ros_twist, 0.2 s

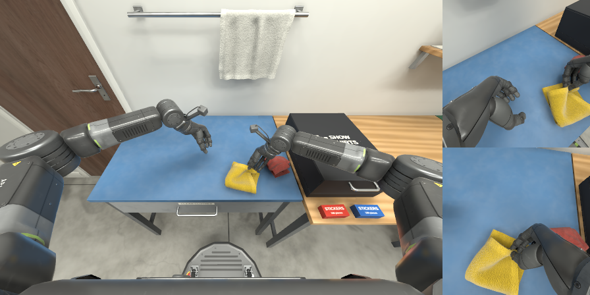R 451 -130 212, -36 48 -80, 82 -24 -51, 0, tips 15 43 122, 22 55 126, 4 54 124, -12 49 122, -28 51 109. L 494 59 296, -35 -34 -87, -93 21 29, 36, tips 15 -21 124, 21 -73 125, 4 -73 125, -12 -73 122, -27 -75 109. Base. Head 0 48. Camera 77 -1 772, 66 0 -75, 0 -100 0

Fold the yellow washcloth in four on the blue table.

right_twist: {linear: {x: -0.013, y: -0.004, z: 0.010}, angular: {x: 0.15, y: -0.06, z: -0.05}}
right_gripper: {position: 0.000}
right_thumb: {thumb_x: 0.000, thumb_y: 0.000, thumb_z: 0.000}
right_index: {index_x: 0.000, index_y: 0.000, index_z: 0.000}
right_middle: {middle_x: 0.000, middle_y: 0.000, middle_z: 0.000}
right_ring: {ring_x: 0.000, ring_y: 0.000, ring_z: 0.000}
right_little: {little_x: 0.000, little_y: 0.000, little_z: 0.000}
left_twist: {linear: {x: 0.011, y: -0.142, z: -0.087}, angular: {x: -0.04, y: 0.54, z: -0.01}}
left_gripper: {position: 0.036}
left_thumb: {thumb_x: 0.000, thumb_y: 0.000, thumb_z: 0.000}
left_index: {index_x: 0.000, index_y: 0.000, index_z: 0.000}
left_middle: {middle_x: 0.000, middle_y: 0.000, middle_z: 0.000}
left_ring: {ring_x: 0.000, ring_y: 0.000, ring_z: 0.000}
left_little: {little_x: 0.000, little_y: 0.000, little_z: 0.000}
cmd_vel: {linear: {x: 0.000, y: 0.000}, angular: {z: 0.00}}
head: {pan: 0.00, tilt: 0.00}
